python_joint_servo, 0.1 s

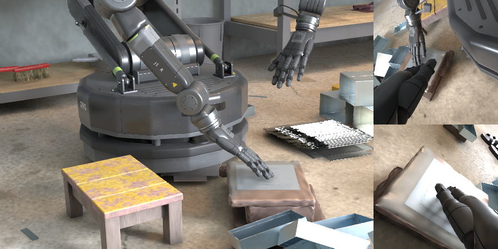R joints 51 8 -80 38 44 -10 -11, 427 -37 82, -6 -9 -99, 58 81 -11, 30, tips 56 104 74, 27 143 97, 5 154 101, -17 145 97, -39 123 85. L joints 20 67 -55 107 49 -19 -28, 286 281 262, -6 13 -99, -41 90 14, 29, tips 55 -104 75, 26 -142 100, 4 -153 102, -18 -145 97, -39 -121 88. Torso joints 11. Camera 1593 -786 657, -84 46 -30, 49 87 -2
right.servo_j([0.883, 0.133, -1.403, 0.669, 0.761, -0.166, -0.196])
right.gripper.move(0.030)
right.move_thumb(0.056, 0.104, 0.074)
right.move_index(0.027, 0.143, 0.097)
right.move_middle(0.005, 0.154, 0.101)
right.move_ring(-0.017, 0.145, 0.097)
right.move_little(-0.039, 0.123, 0.085)
left.servo_j([0.348, 1.164, -0.962, 1.872, 0.861, -0.335, -0.482])
left.gripper.move(0.029)
left.move_thumb(0.055, -0.104, 0.075)
left.move_index(0.026, -0.142, 0.100)
left.move_middle(0.004, -0.153, 0.102)
left.move_ring(-0.018, -0.145, 0.097)
left.move_little(-0.039, -0.121, 0.088)
torso.move(0.011)

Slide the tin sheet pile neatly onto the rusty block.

right.servo_j([0.886, 0.124, -1.397, 0.659, 0.755, -0.197, -0.190])
right.gripper.move(0.027)
right.move_middle(0.003, 0.149, 0.107)
left.servo_j([0.348, 1.165, -0.961, 1.874, 0.860, -0.335, -0.481])
left.move_index(0.027, -0.144, 0.096)
left.move_middle(0.005, -0.152, 0.103)
left.move_little(-0.040, -0.123, 0.085)
